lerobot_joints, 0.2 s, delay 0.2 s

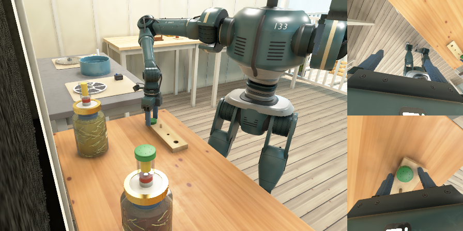R joints 78 90 -116 127 -115 60 122, 266 -376 37, 1 0 -100, -98 -21 -1, 65. L joints -12 131 42 114 -44 93 -135, 331 253 437, 0 0 -100, 0 -100 0, 110. Torso joints 437. Base. Camera 1072 226 568, -76 -46 -45, -53 85 2
{"right_j1.pos": 78.3, "right_j2.pos": 90.2, "right_j3.pos": -116.2, "right_j4.pos": 126.7, "right_j5.pos": -115.2, "right_j6.pos": 60.1, "right_j7.pos": 121.5, "right_grip.pos": 59, "left_j1.pos": -12.4, "left_j2.pos": 130.7, "left_j3.pos": 42.1, "left_j4.pos": 114.1, "left_j5.pos": -44.0, "left_j6.pos": 92.7, "left_j7.pos": -134.9, "left_grip.pos": 100, "t1.pos": 437.1, "forward.pos": 0.0, "left.pos": 0.0, "turn_left.pos": 0.0}

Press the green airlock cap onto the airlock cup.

{"right_j1.pos": 78.3, "right_j2.pos": 90.2, "right_j3.pos": -116.2, "right_j4.pos": 126.7, "right_j5.pos": -115.2, "right_j6.pos": 60.1, "right_j7.pos": 121.5, "right_grip.pos": 28, "left_j1.pos": -12.4, "left_j2.pos": 130.7, "left_j3.pos": 42.1, "left_j4.pos": 114.1, "left_j5.pos": -44.0, "left_j6.pos": 92.7, "left_j7.pos": -134.9, "left_grip.pos": 100, "t1.pos": 437.1, "forward.pos": -0.1, "left.pos": 0.0, "turn_left.pos": 0.0}
